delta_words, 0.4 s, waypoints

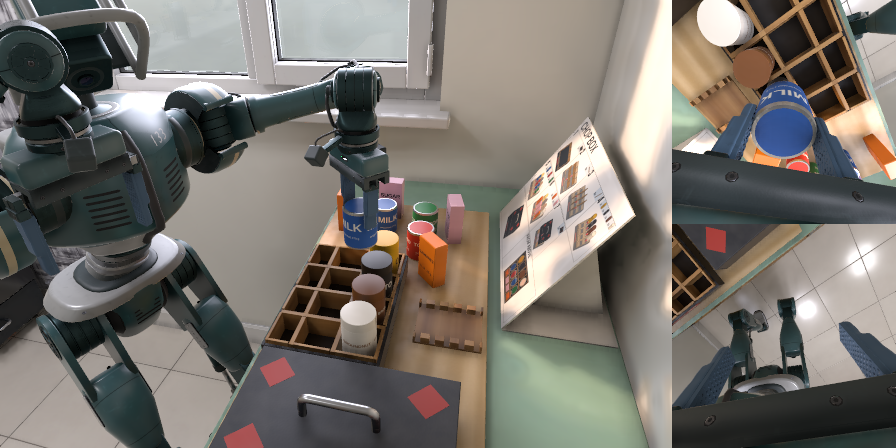R -299 296 465, 0 100 0, -60 0 -80, 110. L 18 409 683, 0 100 -1, -48 0 87, 57. Base. Camera 638, -3 53 85, 100 5 0

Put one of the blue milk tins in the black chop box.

R right 0 L left 58 down 55 near 35 tipaway 0 close 10 B500500500
